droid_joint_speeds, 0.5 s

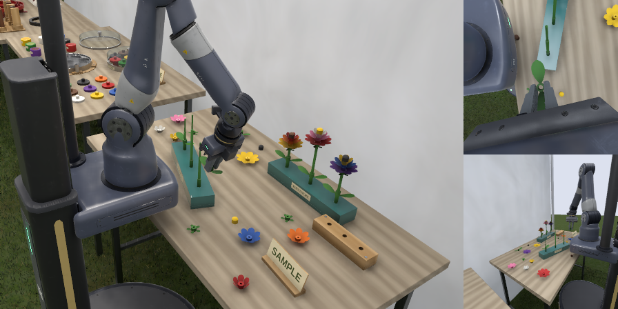R joints 45 20 121 17 58 27, 251 -113 188, -5 39 -92, 99 12 0, 15. Torso joints 550. Base. Camera -359 -1013 876, 52 69 -51, 82 -57 6

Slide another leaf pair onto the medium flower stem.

[-0.44, -0.37, 0.10, 0.10, 0.17, 0.38, 0.90, 0.000, 0.000, 0.000, 0.000]
